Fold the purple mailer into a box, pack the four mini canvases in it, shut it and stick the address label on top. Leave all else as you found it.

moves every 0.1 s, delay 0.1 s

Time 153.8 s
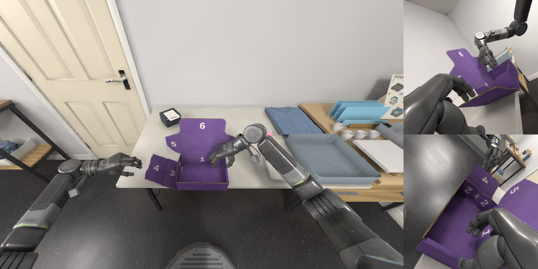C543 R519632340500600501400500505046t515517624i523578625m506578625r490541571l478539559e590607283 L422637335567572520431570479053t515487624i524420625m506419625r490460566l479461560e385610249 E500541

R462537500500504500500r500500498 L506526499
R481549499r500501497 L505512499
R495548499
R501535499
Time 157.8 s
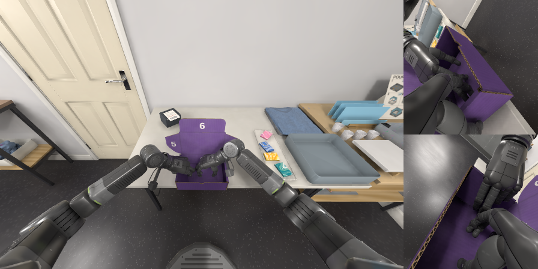C543 R505653341500600500401500510047t515516625i523579626m506577625r490540566l478539559e578615283 L474650341493594534400492502044t515478625i524420626m506419626r490460565l479461560e398609275 E500541

L495503500499499497500t501480494i499512498m500512497r500500498l500500498
Ri500496499 L494503500499499497500t503466487i498519496m500518494r500500497l501500497
L494502500499500496500t504464485i498517496m500515495r500500497
L495501500499500496500t504463485i499514497m500512497r500500498l501499497
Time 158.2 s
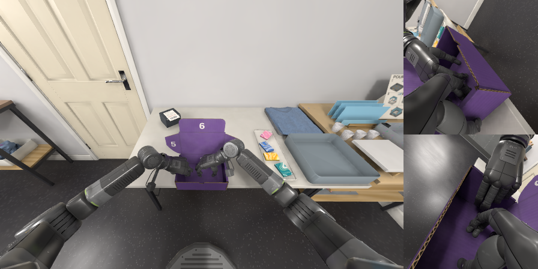C543 R505653341500600500401500510046t515516624i523577625m506577625r490540566l478539559e578615283 L473650340495594535400494502024t515472623i523434623m506434621r490456565l479461558e397609274 E500541

Ri500500501 L495501500499499495500t504464485m500508499r500500497
Rt499504500i500502501m500500501 L494500501r500500497l500500498
L495500501499499498500i499511497m499508497l500500498
Ri500502500 L496500501499499501500m499509496r500501496l500500498
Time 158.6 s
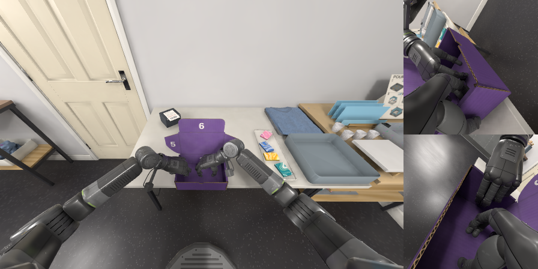C543 R505653341500600501400500510044t515518624i523576625m506578625r490540566l478539559e578615283 L472650340498594534400497502021t515471624i523434624m506436622r489453564l479461555e395609273 E500541

Rt500502500i500502500 L498500501500499503500l500499498
Rt500501500 L498499501500499504500i499512496l500499498
L498499501500499505500
Rt500500499 L498498501500499505500
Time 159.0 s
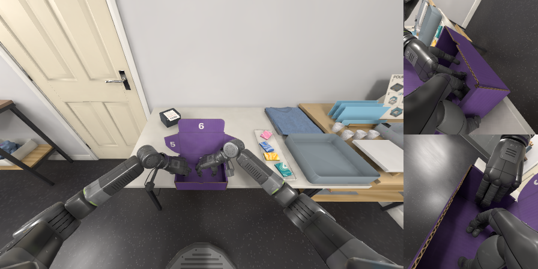C543 R505653341500600501400500510044t515518624i523577625m506578625r490540566l478539559e578615283 L471649340492594534400491502020t515469624i523433624m506435622r489453562l479460552e396608274 E500541

Rt500499500m500501500 L498498501500500505500m500511496l500499499
Ri501502500 L498497501500500506500
L498497501500499506500t503466484i499515495m500513496r500501499
L499496501500499505500t503466484i499516495m499514496
